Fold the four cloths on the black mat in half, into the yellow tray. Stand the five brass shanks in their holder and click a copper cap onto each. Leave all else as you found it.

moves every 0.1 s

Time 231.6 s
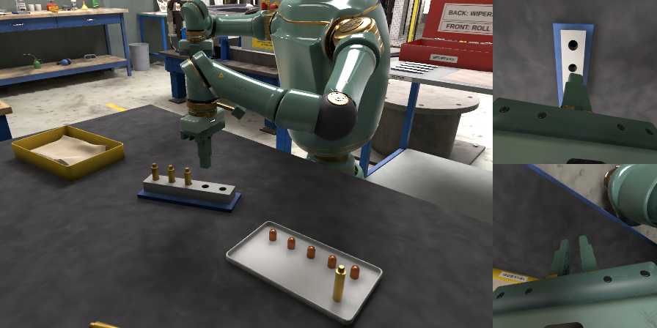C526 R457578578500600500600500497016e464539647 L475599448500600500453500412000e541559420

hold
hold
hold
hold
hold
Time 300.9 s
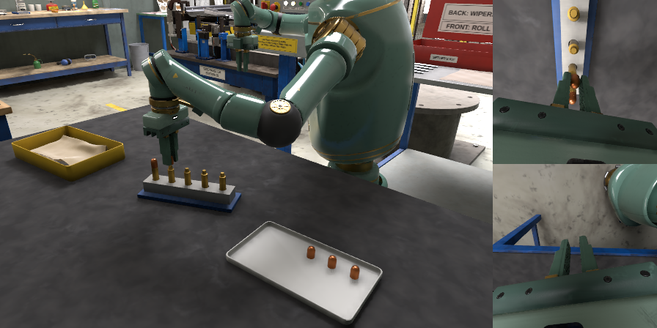C526 R496578611500600500587500452016e534540670 L454600455500600500453500411015e515562419

L499503504
L499503503
L500502502
hold
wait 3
L500500500
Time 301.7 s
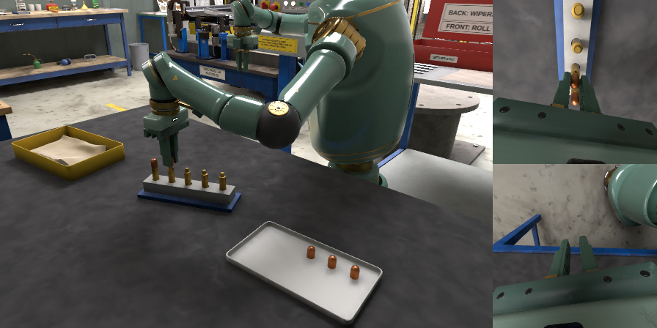C526 R496578611500600500587500452016e534540670 L453601456500600500453500412015e514563420

L500501500
L500502500
L501502500
L501502500
L501502500
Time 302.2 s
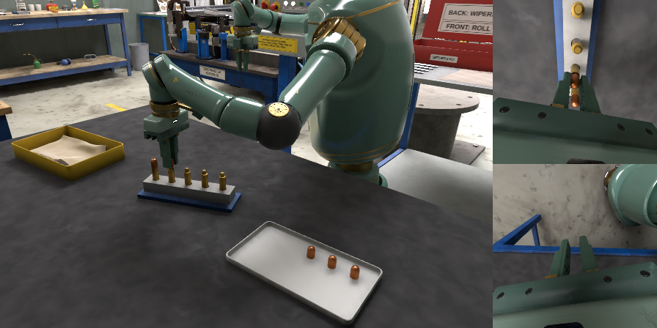C526 R496578611500600500587500452016e534540670 L453602456500600500453500412015e515564420

L500502500
L500502500
L501502500
L501502500
hold
L500502500
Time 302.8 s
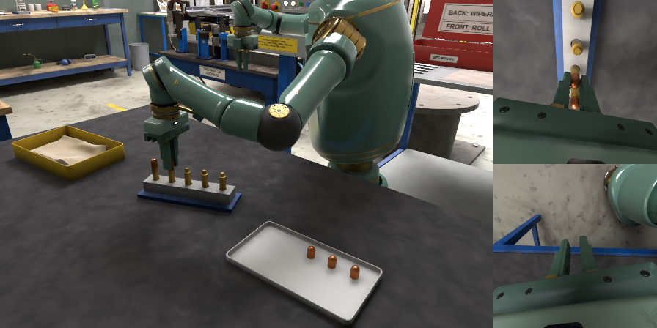C526 R496578611500600500587500452016e534540670 L453603456500600500454500411015e515564420

L500503500
L500500500
hold
hold
L501500500
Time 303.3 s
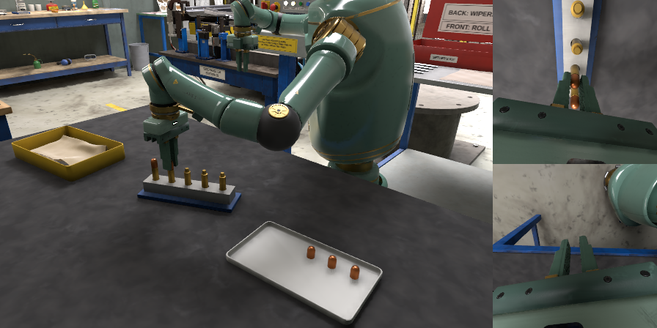C526 R496578611500600500587500452016e534540670 L453603456500600500453500411015e515564420

hold
hold
hold
L500502500
L500504500
L501506500
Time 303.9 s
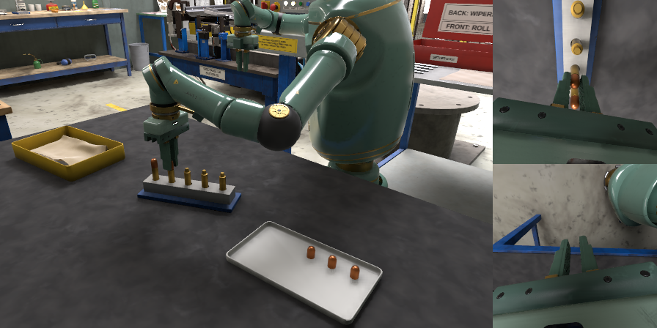C526 R496578611500600500587500452016e534540670 L453603456499600500454500411015e515565420

L501507500
L500508500
hold
L501507500
L501507500
L501508500
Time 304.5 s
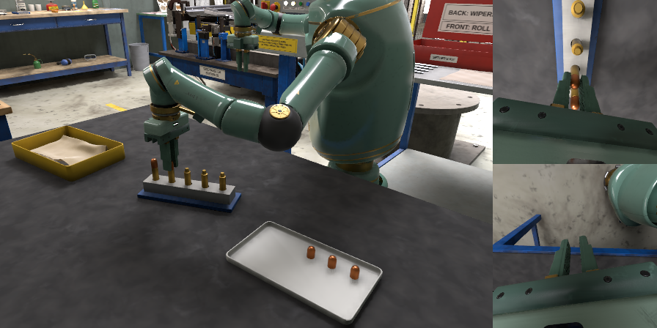C526 R496578611500600500587500452016e534540670 L453604456499600500454500411015e515565420

hold
hold
hold
L501508500
hold
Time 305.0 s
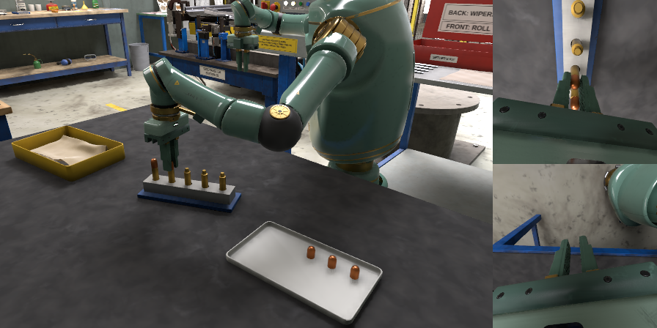C526 R496578611500600500587500452016e534540670 L453604456499600500454500411015e515565420

hold
L500502500
hold
L501500500
L501498500
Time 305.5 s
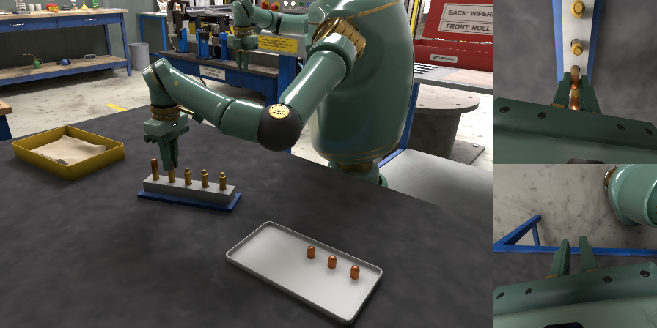C526 R496578611500600500587500452016e534540670 L453604456499600500454500411015e515565420

hold
hold
hold
L501499500500500500517
hold
hold
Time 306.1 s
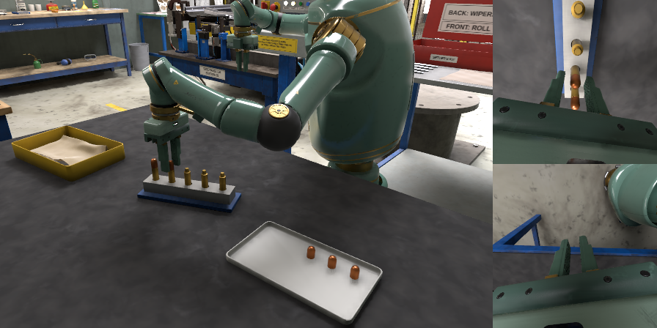C526 R496578611500600500587500452016e534540670 L453604456500600500454500411032e515564420

hold
hold
hold
L500494500
L500488499
L503478498
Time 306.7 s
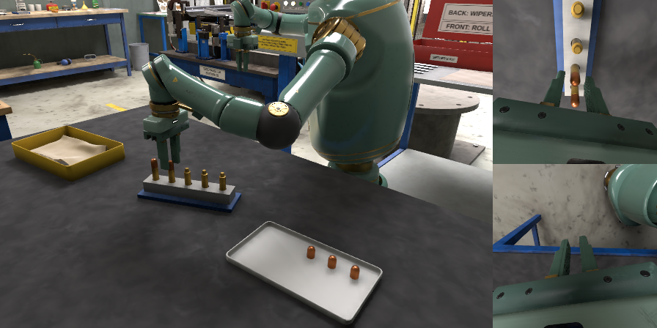C526 R496578611500600500587500452016e534540670 L453602456500600500453500412032e515563420

L507472495
L519477486
L531488476
L539496470e543475473
L540498469e549459473
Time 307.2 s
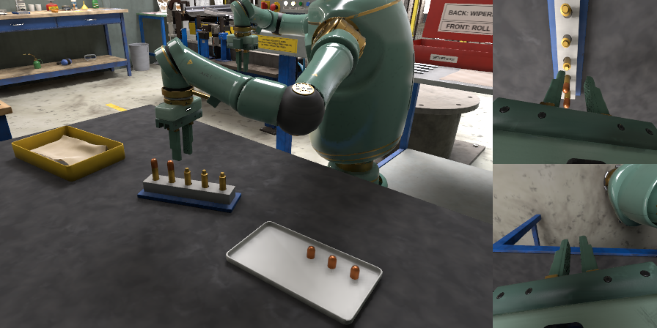C526 R496578611500600500588500452016e534540670 L465593447499600500454500411032e526551410

L538499471500501499500e546427479
L536498472e539405491
L536498471
L538499469
L540499467
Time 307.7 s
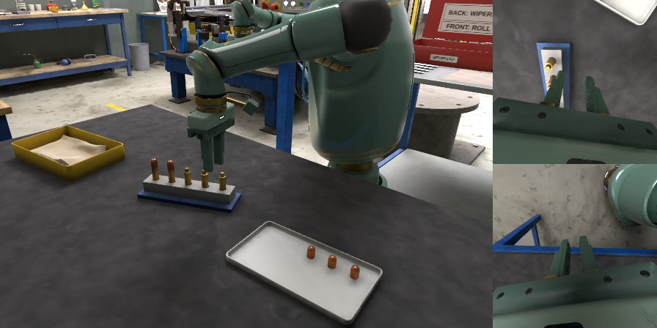C526 R496578611500600500587500452016e534540670 L484593432500600500453500412032e548513406

L540499468
L540499469
L540499469
L540499469
L540500469
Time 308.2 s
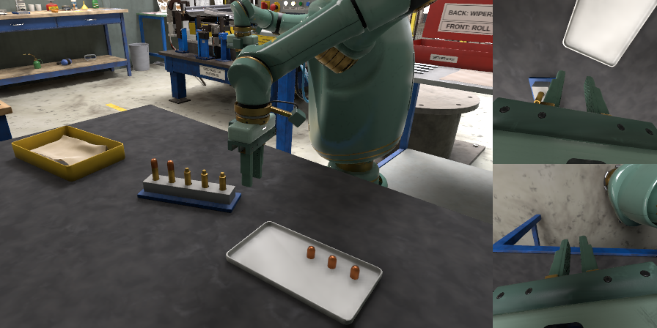C526 R496578611500600500587500452016e534540670 L504592415500600500453500412032e567500412

L540500470
L540500469e533498511
L539499469e531501511
L539501470e528503510
L532513476
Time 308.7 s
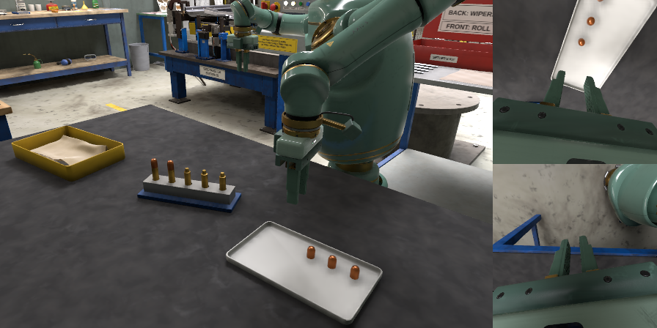C526 R496578611500600500587500452016e534540670 L525593399500600501453500412032e584499418

L523528483
L512540490
L504545496
L500544500
L500539500e486521486
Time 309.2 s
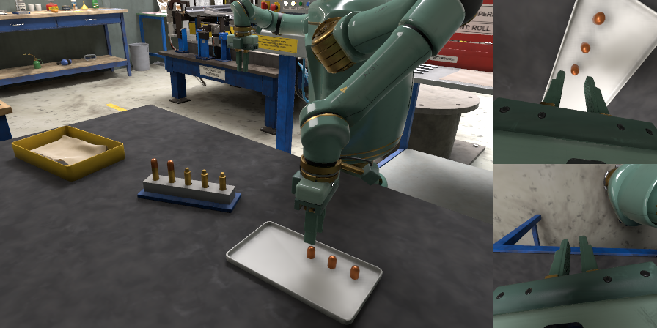C526 R496578611500600500587500452016e534540670 L531612395500600501453501412032e581508413

L500529500
L500518500
L500508501
hold
hold
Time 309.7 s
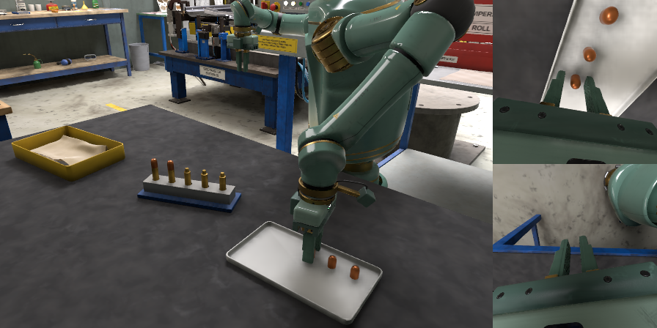C526 R496578611500600500587500452016e534540670 L531621395500600500453500412032e578513410

hold
L500500499500500500468
hold
hold
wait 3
L500496500
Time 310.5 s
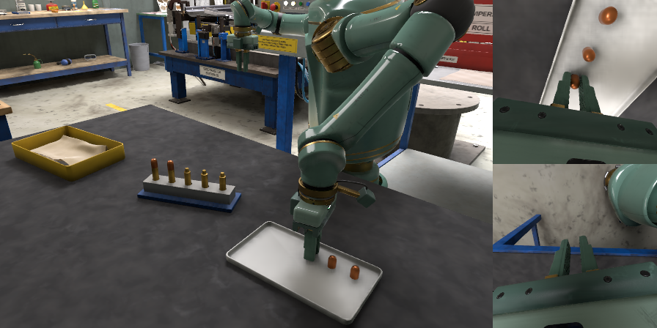C526 R496578611500600500587500452016e534540670 L531621395500600500453500412015e578513410

L500492500
L501486501
L500481501
L496474504
L490471509500500501500e507488508
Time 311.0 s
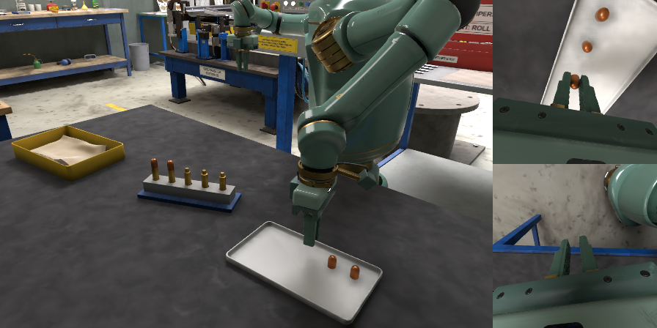C526 R496578611500600500587500452016e534540670 L530612396500600500453500412015e581508412

L483474515e501490505
L478479518e494492501
L476482520e489493499
L476482521e488494499
L476483522e487496498
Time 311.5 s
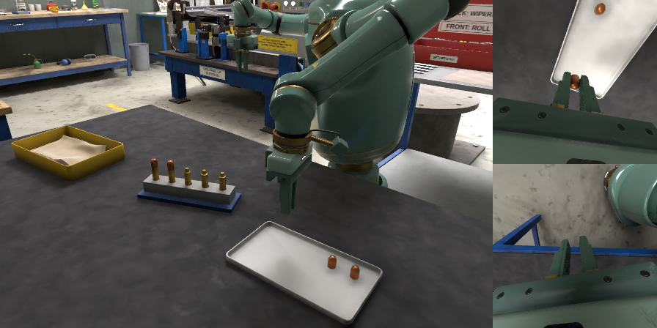C526 R496578611500600500587500452016e534540670 L518601406500600500453499412015e578503413

L475484522e486498497
L474488522
L473491523
L472494523
L472496523
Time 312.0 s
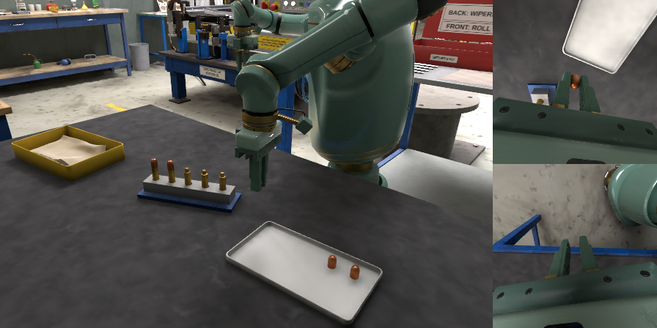C526 R496578611500600500587500452016e534540670 L504596417500600500453500412015e568503411

L473499524
L473500524e475516491
L472500524e474520491
L472499524e473522492
L472500524
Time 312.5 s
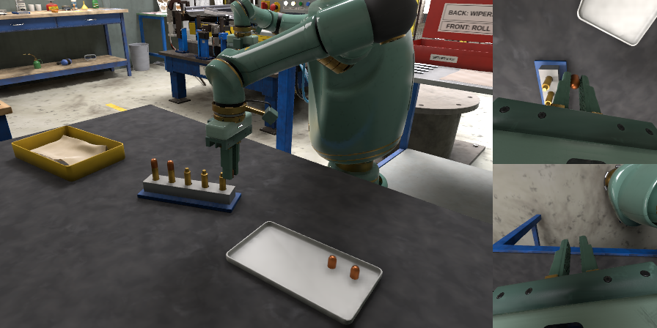C526 R496578611500600500587500452016e534540670 L490596430500600500453500412015e554511406

L472500524
L473500524
L473500524
L473500524
L473500524
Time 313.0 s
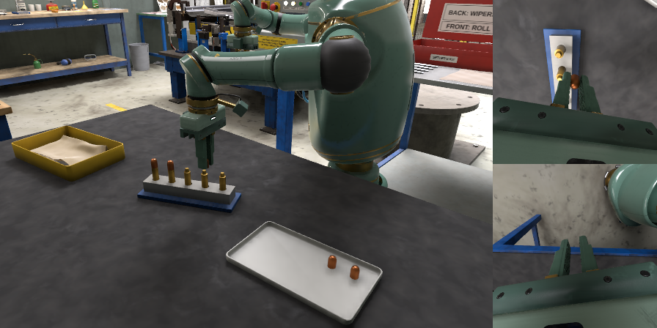C526 R496578611500600500587500452016e534540670 L475596443500600500453500412015e539531405

L473500523e466557512
L474501522e466545516
L479504518
L486507513
L493508507500500500500
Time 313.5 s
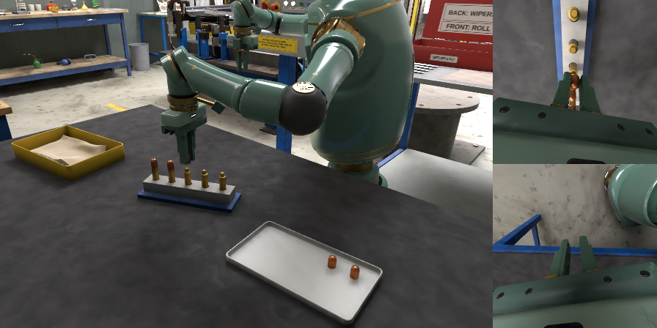C526 R496578611500600500587500452016e534540670 L464598452500600500453500412015e525552411

L498507502
hold
hold
hold
L500501500
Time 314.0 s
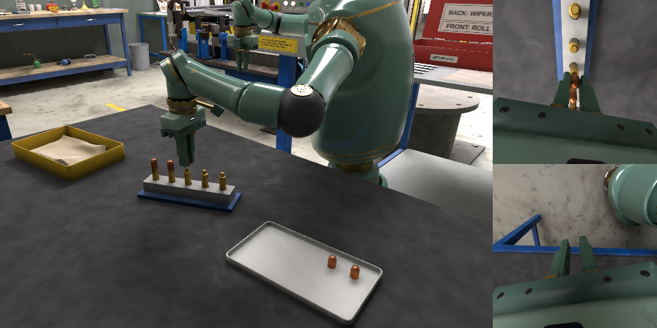C526 R496578611500600500587500452016e534540670 L464599452500600500453500412015e524554411

L500503501
L501504501
L501504501
L501503500
hold
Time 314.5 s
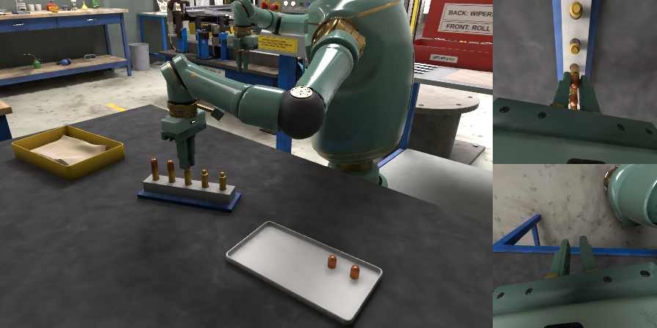C526 R496578611500600500587500452016e534540670 L464601452500600500453500412015e524554412

hold
L500499500
hold
L500500500
L500501500
L501502500
L501502500
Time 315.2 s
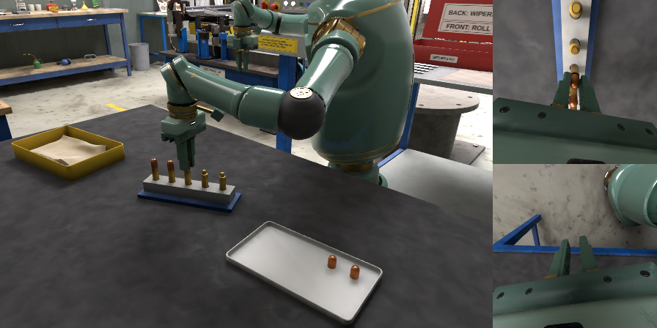C526 R496578611500600500587500452016e534540670 L464602452500600500453500412015e524555412

L500502500
L500502500
hold
L501501500
L501502500
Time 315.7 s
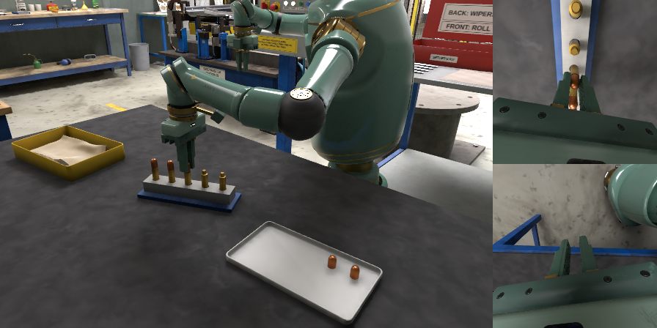C526 R496578611500600500587500452016e534540670 L464603452500600500453500412015e524555412

L501502500
L500502500
L500503500
L500500500
hold
hold
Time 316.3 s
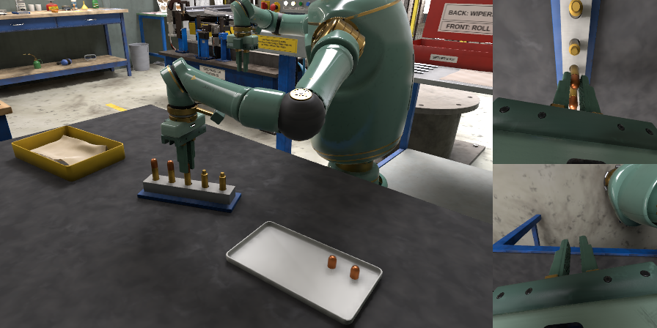C526 R496578611500600500587500452016e534540670 L464603452500600500453500412015e524555412

L501500500
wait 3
L500502500
L500504500
L501506500
L501507500
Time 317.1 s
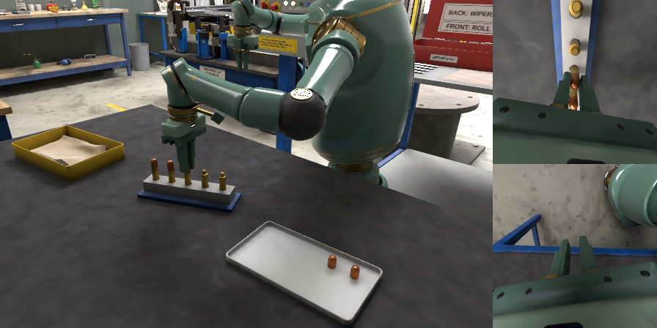C526 R496578611500600500587500452016e534540670 L464604452499600500453500412015e524555412

hold
L500507500
hold
hold
L501507499
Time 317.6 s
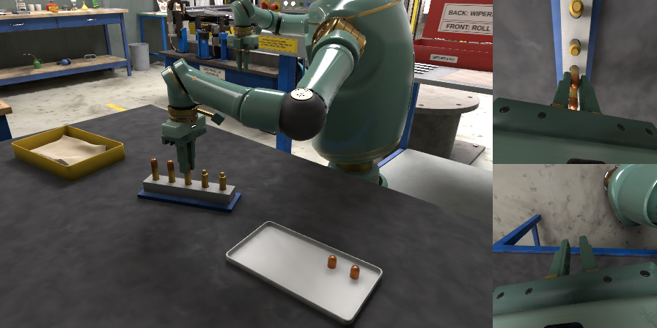C526 R496578611500600500587500452016e534540670 L464604452499600500453500412015e524556412

L501508499
hold
L500507500
hold
L500507500
hold
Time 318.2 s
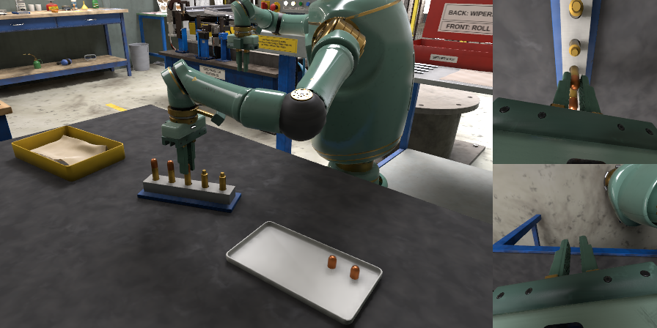C526 R496578611500600500587500452016e534540670 L464604452499600500453500412015e524556412

hold
L500501500
L501502500
L501500500
L501498500
hold
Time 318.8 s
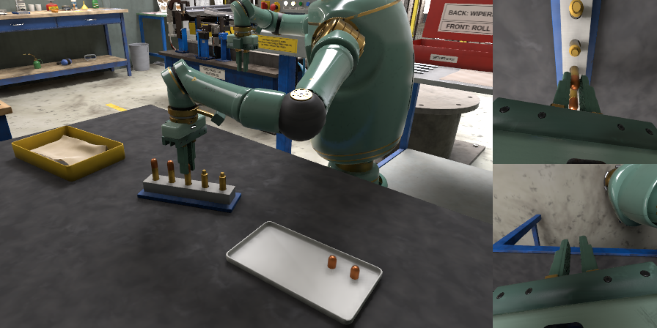C526 R496578611500600500587500452016e534540670 L464604452500600500453500412015e524555412

L500498500
hold
hold
L500499500500500500517
hold
hold
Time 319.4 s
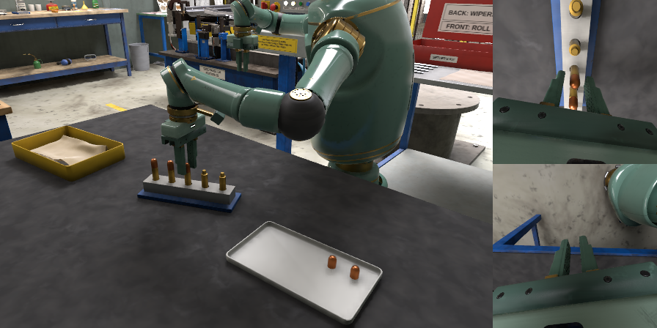C526 R496578611500600500587500452016e534540670 L464604452500600500453500412032e524555412

hold
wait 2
L501494500
L501488499
L503478498
L508472495
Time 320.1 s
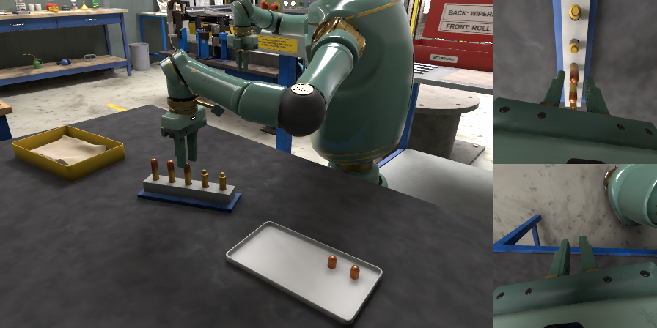C526 R496578611500600500587500452016e534540670 L465597452500600500453500412032e524553411

L519477484
L531488474
L537495469
L538497468
L538498468
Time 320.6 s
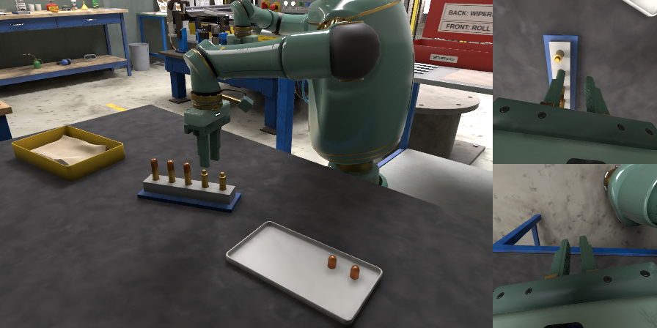C526 R496578611500600500587500452016e534540670 L481593438500600500453500412032e542526404

L538499467
L539499467
L539499467
L539499468
L539500468e538485511
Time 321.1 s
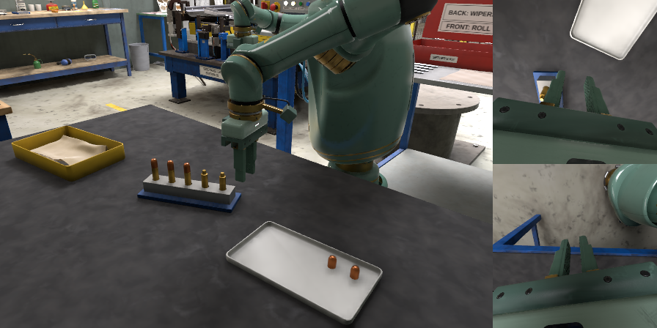C526 R496578611500600500587500452016e534540670 L501593421500600500453500412032e563504410

L539500468e537490511
L538500467e535493512
L538499467e533495513
L539499468
L539499469
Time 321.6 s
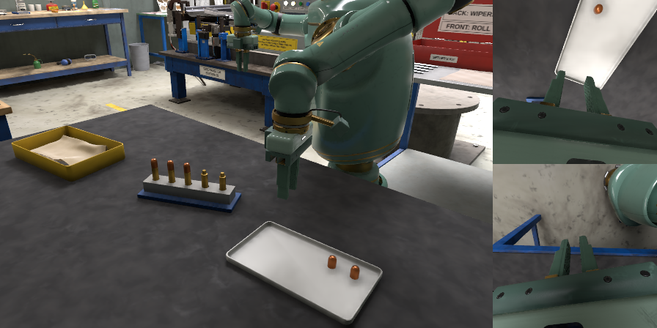C526 R496578611500600500587500452016e534540670 L521593404499600500453500412032e582501416

L539500468
L538500468
L537503469
L530515475e515514501
L520530483e507520494
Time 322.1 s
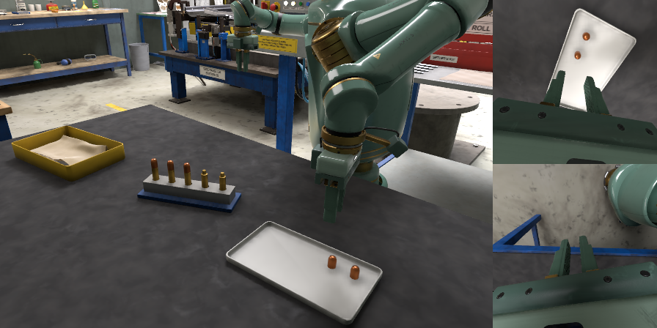C526 R496578611500600500587500452016e534540670 L538597389499600500453500412032e594504421

L510542491e498522488
L503547497e491522485
L500544501e489521486
L499537501e489519488
L499526501
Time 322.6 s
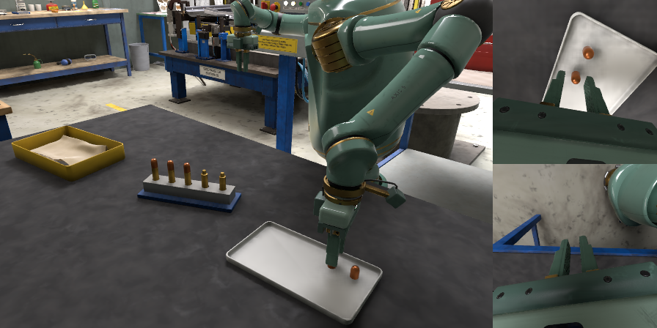C526 R496578611500600500587500452016e534540670 L540619388500600500453500412032e590516414

L500516500
L501507500
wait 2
L500500500
L500500500
L498500500
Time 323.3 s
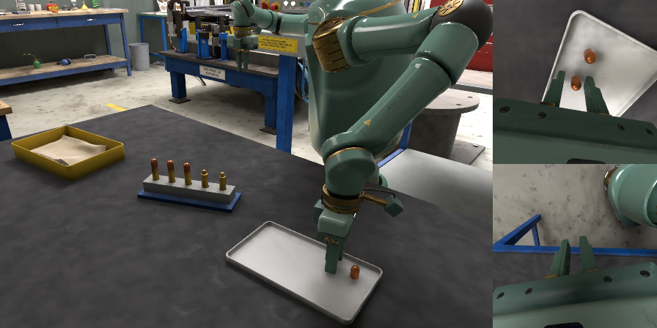C526 R496578611500600500587500452016e534540670 L540622388500600500453500412032e589518413

L497499500500500500468
hold
hold
L500500500
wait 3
L501497500
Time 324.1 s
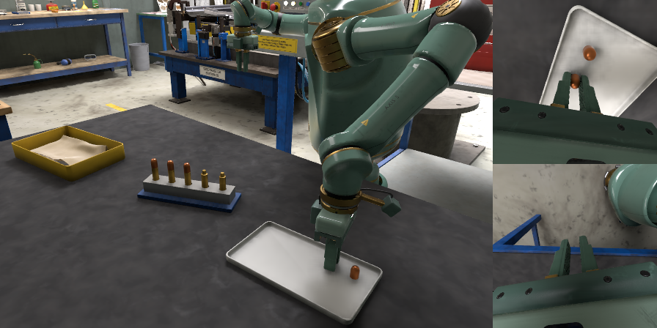C526 R496578611500600500587500452016e534540670 L539622388500600500453500412015e588518412

L501492500
L500486500
L499480501
L495474504
L491470509e504486507
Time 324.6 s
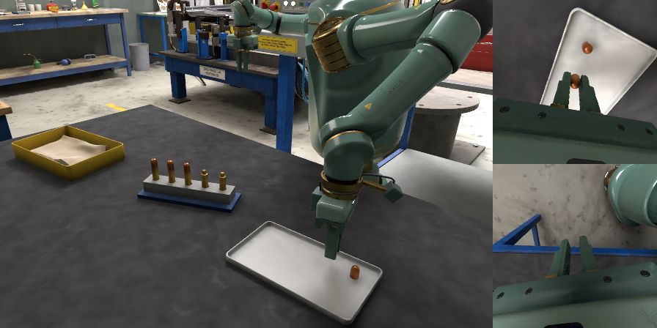C526 R496578611500600500587500452016e534540670 L538613388500600500453500412015e590513415

L484473516e500488505
L479478520
L476482522
L476483523
L476484523
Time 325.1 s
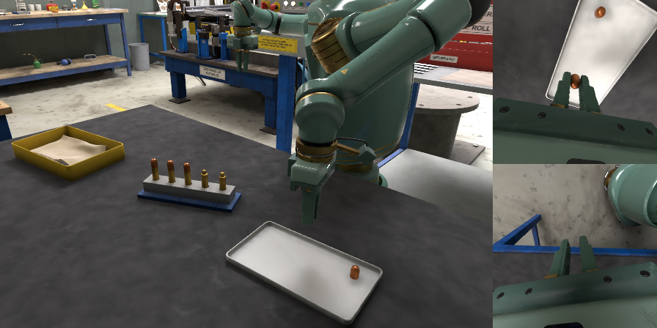C526 R496578611500600500587500452016e534540670 L528602398500600500453500412015e587506416

L475485523
L475487524e486497495
L475490525e485500494
L474494525e481502492
L473498525
